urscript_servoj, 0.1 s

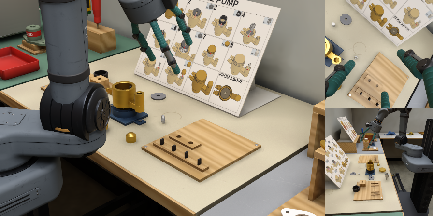R joints 48 -75 -9 116 -34 59 118, 502 -24 201, 46 -4 -88, 88 -12 47, 95. Torso joints 631. Camera -300 -847 633, 61 65 -44, 73 -69 -1
servoj([0.8296, -1.3074, -0.1537, 2.0260, -0.5999, 1.0239, 2.0615])
rq_move(66)
set_torso([0.631])

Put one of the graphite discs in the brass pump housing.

servoj([0.8553, -1.4412, -0.0701, 2.1124, -0.7327, 0.7334, 2.3463])
rq_move(108)
